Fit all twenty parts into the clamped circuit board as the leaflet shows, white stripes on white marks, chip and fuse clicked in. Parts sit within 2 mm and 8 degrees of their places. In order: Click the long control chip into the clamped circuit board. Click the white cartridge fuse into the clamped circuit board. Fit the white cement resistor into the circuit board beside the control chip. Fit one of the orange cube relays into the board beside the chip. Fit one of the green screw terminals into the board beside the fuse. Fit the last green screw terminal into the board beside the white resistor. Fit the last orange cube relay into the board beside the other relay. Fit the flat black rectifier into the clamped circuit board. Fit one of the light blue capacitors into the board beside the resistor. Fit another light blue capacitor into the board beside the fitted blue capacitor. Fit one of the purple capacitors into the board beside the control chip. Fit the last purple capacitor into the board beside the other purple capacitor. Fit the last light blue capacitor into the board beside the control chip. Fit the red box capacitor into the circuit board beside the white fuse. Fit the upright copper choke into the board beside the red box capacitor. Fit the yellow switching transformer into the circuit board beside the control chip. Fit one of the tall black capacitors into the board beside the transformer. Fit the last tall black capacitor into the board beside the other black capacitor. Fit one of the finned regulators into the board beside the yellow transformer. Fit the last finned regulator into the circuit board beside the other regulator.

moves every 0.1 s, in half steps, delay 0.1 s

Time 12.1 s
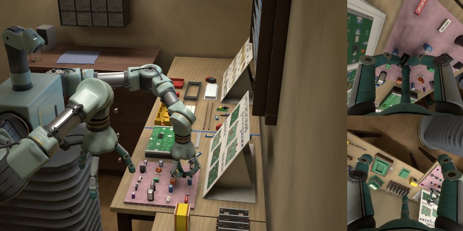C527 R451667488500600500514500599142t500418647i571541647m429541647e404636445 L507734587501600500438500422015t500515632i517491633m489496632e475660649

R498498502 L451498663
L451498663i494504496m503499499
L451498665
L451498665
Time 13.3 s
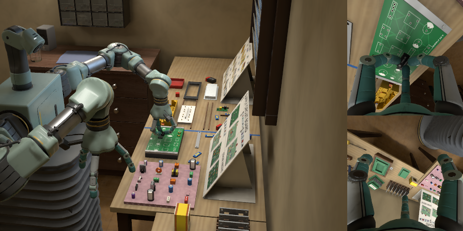C527 R451667489500600500514500599142t500418647i571541647m429541647e404637445 L485734665500600499438500422015t500515632i517491633m489496632e434659711

L491520527
L496510508
hold
hold
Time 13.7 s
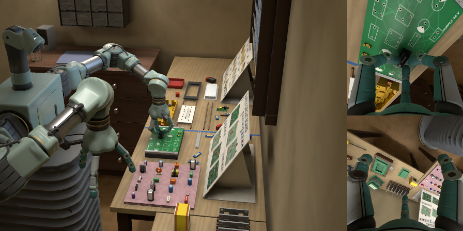C527 R451667489500600500514500599142t500418647i571541647m429541647e404637445 L483738672500600500438500422015t500515632i517491633m489496632e429660713

Lm503498500
hold
hold
Lm503500498
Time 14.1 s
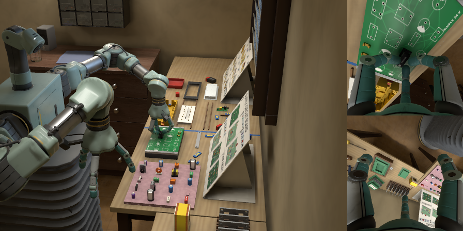C527 R451667489500600500514500599142t500418647i571541647m429541647e404636445 L483738672500600500438500422015t500515632i517491633m489496632e429660713

hold
L500498498
L500498496
hold
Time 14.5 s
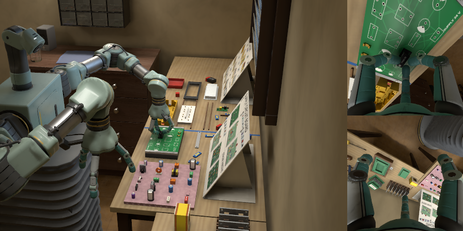C527 R451667489500600500514500599142t500418647i571541647m429541647e404636445 L483738671500600500438500422015t500515632i517491633m489496632e429660713

hold
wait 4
L496498502502500500500
L494498502504500498500
L494502502
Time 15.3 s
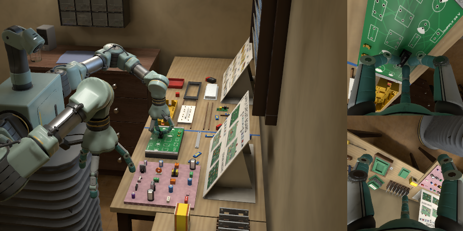C527 R451667489500600500514500599142t500418647i571541647m429541647e404636445 L483738671500600500438500422015t500515632i517491633m489496632e430660713

L494506502
L496510500502500500500
L498510500
hold
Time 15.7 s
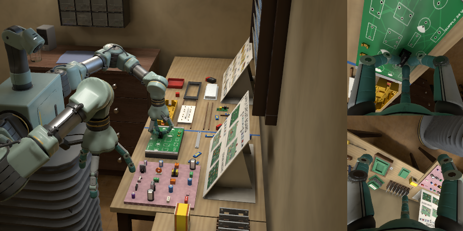C527 R451667489500600500514500599142t500418647i571541647m429541647e404636445 L483740672501600502438502422015t500515632i517491633m489496632e430661713

L498502500
hold
hold
Lt500499500i497502499m502499500
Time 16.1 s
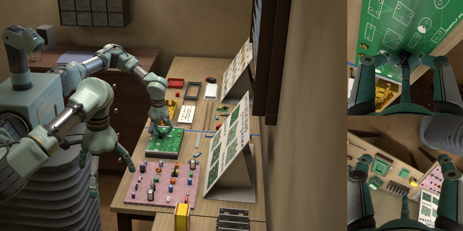C527 R451667489500600500514500599142t500418647i571541647m429541647e404636445 L483740672501600502438502422015t500515632i517491633m489496632e430661713

Lt500499500i500500501m501500500
Lt500502500i501499500m499499500
Lt500503500i502498500m497498500
Lt500503500
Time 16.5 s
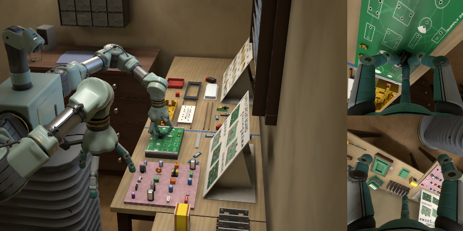C527 R451667489500600500514500599142t500418647i571541647m429541647e404637445 L483741672501600502438502422015t500515632i517491633m489496632e430661713

Li501499500m496498500
Lt500501500i499501499m496497500
Lm497497501
Lt500501501i498501500
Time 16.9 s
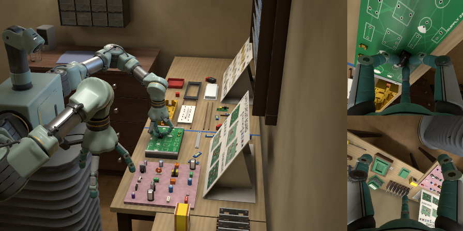C527 R451667489500600500514500599142t500418647i571541647m429541647e404636445 L483741672501600502438502422022t500518632i518490633m484493632e430661713

hold
Lm500499500
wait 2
L498492500
L500486500i499500499
L508482496498500500500
